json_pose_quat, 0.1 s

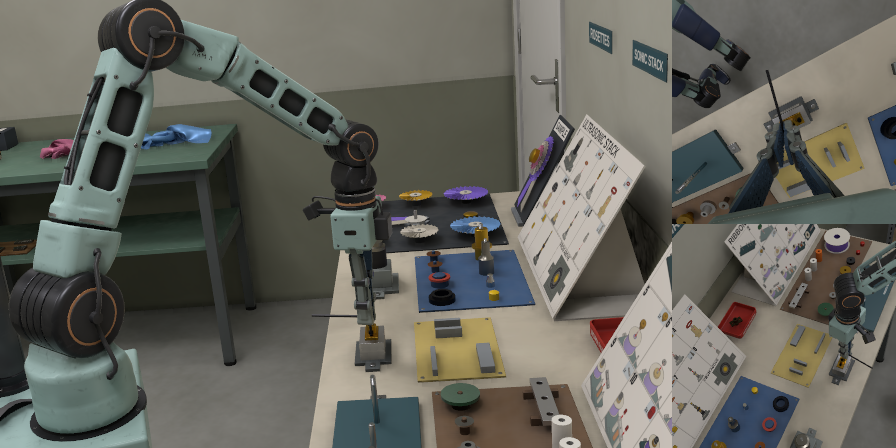R 464 160 80, 0 0 -100, 52 86 0, 3. Base. Camera 131 -1048 646, 23 92 -31, 96 -27 -10
{"arm": {"position": [0.464, 0.160, 0.080], "rotation": [0.002, -0.268, -0.963, 0.000], "gripper": 0.003}, "base": [0.000, 0.000, 0.000]}

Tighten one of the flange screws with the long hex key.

{"arm": {"position": [0.466, 0.161, 0.080], "rotation": [0.002, -0.489, -0.872, 0.000], "gripper": 0.000}}
